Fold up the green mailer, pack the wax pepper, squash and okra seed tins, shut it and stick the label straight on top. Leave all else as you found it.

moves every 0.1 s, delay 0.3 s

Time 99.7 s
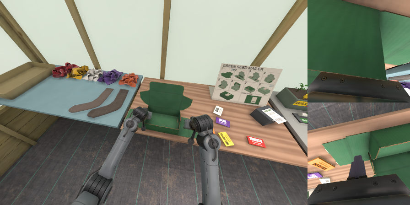C547 R550649340503590544402494519000e555646240 L485663373512581557402500520007e440637261

R492492509500500492500
R493491509500499492500
R492491510501499492500
R491494510501500492500
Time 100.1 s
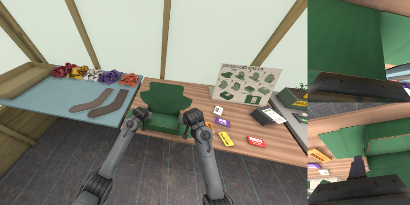C547 R546645346514589543402506519000e561641248 L485663373512581557402500520007e440637261

R490498510500500493500
R490500511499500493500
R489501511500499493500
R487504513501499492500
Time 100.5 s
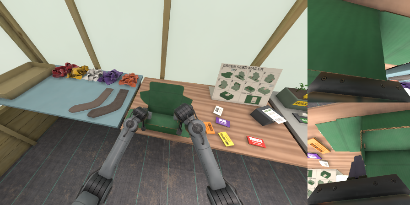C547 R541642351526586544404519519000e564635255 L485663373512581557402500520007e440637261

R485508517501499491500
R486511521501499491500
R488512521500499494500
R492509514500500497500
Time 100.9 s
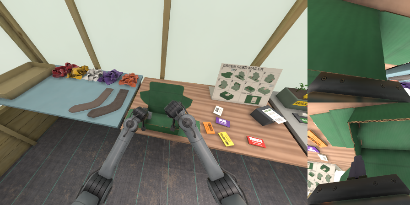C547 R535643358537582545407532518000e564627263 L485663373512581557402500520007e440637261

R497504505500500499500
hold
hold
R502499496500500501500
